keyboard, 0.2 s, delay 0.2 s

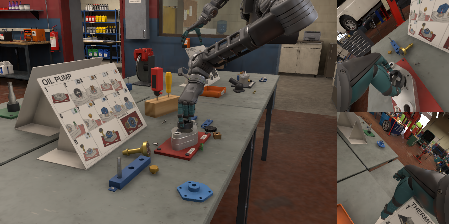R 153 108 1861, 0 100 0, -100 0 8, 96, tips 15 -12 123, 21 106 124, 4 106 125, -13 107 122. L 63 330 968, -1 100 -1, 41 1 91, 33, tips 15 -14 124, 15 -78 125, 6 -45 62, -10 -43 56. Base. Camera 417, 0 29 96, 100 -1 0

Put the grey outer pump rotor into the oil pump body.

L> f4 x15
